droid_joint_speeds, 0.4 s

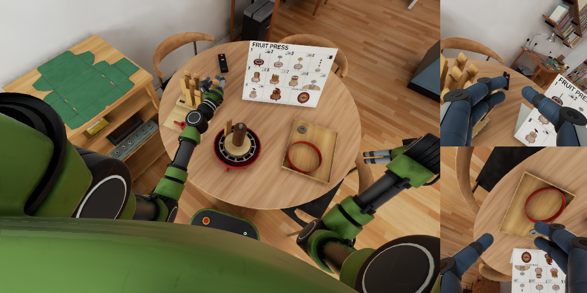R joints 30 7 125 -12 -90 -139, 491 -440 1000, 30 12 -95, -38 93 0, 55, tips 0 -36 145, 12 36 147, -12 35 147. L joints -1 -3 100 101 -16 21, 676 225 990, 93 30 -20, 36 -80 48, 21, tips 0 20 145, 12 -18 147, -12 -18 147. Torso joints 635. Base. Camera 91 17 1619, 41 12 -90, 29 -96 0

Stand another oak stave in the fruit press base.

[0.00, 0.00, 0.00, 0.00, 0.00, 0.00, 0.56, 0.000, 0.000, 0.000, 0.000, 0.000, 0.000, 0.000, 0.000, 0.000, -0.17, 0.57, -0.43, 0.67, 1.23, -0.45, 0.84, 0.000, 0.000, 0.000, 0.000, 0.000, 0.000, 0.000, 0.000, 0.000, 0.000, 0.000, 0.000, 0.000]
